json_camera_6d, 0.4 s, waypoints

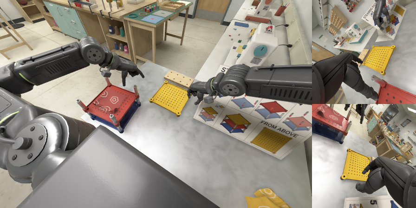R 168 -20 500, 0 61 79, -51 -68 52, 19, tips 13 18 104, 13 61 105, 5 37 62, -8 34 55, -19 34 49. L -106 -113 522, 8 55 83, -88 43 -20, 60, tips 12 10 103, 13 -88 104, 5 -37 62, -8 -34 55, -18 -33 50. Base. Head 32 54. Camera 561, 0 -58 -81
{"right": {"position": [0.168, -0.020, 0.500], "rotation": [-0.861, 0.403, -0.310, -0.509, -0.682, 0.525], "gripper": 0.019, "thumb": [0.013, 0.018, 0.104], "index": [0.013, 0.061, 0.105], "middle": [0.005, 0.037, 0.062], "ring": [-0.008, 0.034, 0.055], "little": [-0.019, 0.034, 0.049]}, "left": {"position": [-0.106, -0.113, 0.522], "rotation": [0.469, 0.716, -0.517, -0.880, 0.431, -0.202], "gripper": 0.060, "thumb": [0.012, 0.010, 0.103], "index": [0.013, -0.088, 0.104], "middle": [0.005, -0.037, 0.062], "ring": [-0.008, -0.034, 0.055], "little": [-0.018, -0.033, 0.050]}, "base": [0.000, 0.000, 0.000], "head": [0.559, 0.944]}

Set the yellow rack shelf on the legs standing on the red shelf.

{"right": {"position": [0.163, -0.018, 0.508], "rotation": [-0.709, 0.593, -0.381, -0.704, -0.574, 0.418], "gripper": 0.027, "thumb": [0.013, 0.012, 0.104], "index": [0.013, 0.067, 0.105], "middle": [0.005, 0.037, 0.062], "ring": [-0.008, 0.034, 0.055], "little": [-0.018, 0.034, 0.049]}, "left": {"position": [-0.072, -0.145, 0.546], "rotation": [0.413, 0.742, -0.528, -0.909, 0.370, -0.190], "gripper": 0.031, "thumb": [0.013, -0.009, 0.105], "index": [0.013, -0.066, 0.105], "middle": [0.005, -0.036, 0.062], "ring": [-0.009, -0.034, 0.055], "little": [-0.017, -0.033, 0.049]}, "base": [0.000, 0.000, 0.000], "head": [0.558, 0.944]}
